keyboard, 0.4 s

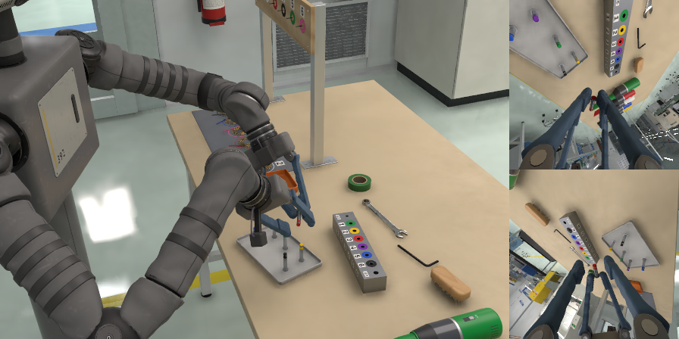R 52 748 1010, 49 76 43, -86 50 9, 41. L 61 753 1065, 41 79 -45, 86 -50 -10, 11. Camera 910, -2 52 85, 100 4 0

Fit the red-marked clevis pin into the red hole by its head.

R> a15 r31 s46 L> i11 e20 l12 x11
